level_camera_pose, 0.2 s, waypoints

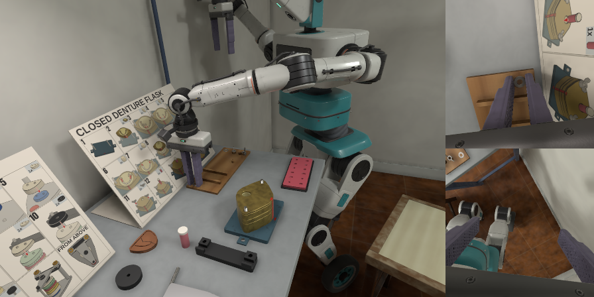R -11 161 1182, 0 100 0, -41 0 91, 128. L -131 477 712, 0 100 0, -90 0 43, 19. Base. Camera 497, -4 46 89, 100 9 0
R497540545500600500459500591128 L467619428500600500410500543019 B500500500

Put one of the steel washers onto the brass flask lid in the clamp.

L468609426500600500409500542000
